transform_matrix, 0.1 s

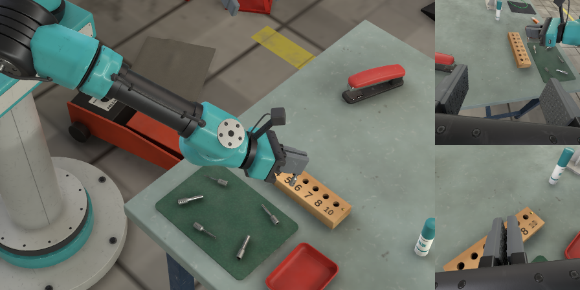R 843 51 111, 71 57 -41, 69 -69 21, 5. L 595 278 230, 84 -42 -33, -44 -90 3, 94. Camera 1200 -716 1190, -36 51 -78, 82 57 0
right matrix: 0.162 0.686 0.709 0.843 0.434 -0.695 0.574 0.051 0.886 0.214 -0.411 0.111; gripper: 0.005
left matrix: 0.311 -0.440 0.842 0.595 -0.121 -0.897 -0.424 0.278 0.943 0.030 -0.332 0.230; gripper: 0.094

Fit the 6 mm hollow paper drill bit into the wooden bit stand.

right matrix: 0.084 0.814 0.575 0.848 0.314 -0.570 0.760 0.065 0.946 0.117 -0.303 0.112; gripper: 0.000
left matrix: 0.311 -0.440 0.842 0.594 -0.121 -0.897 -0.424 0.278 0.943 0.030 -0.332 0.230
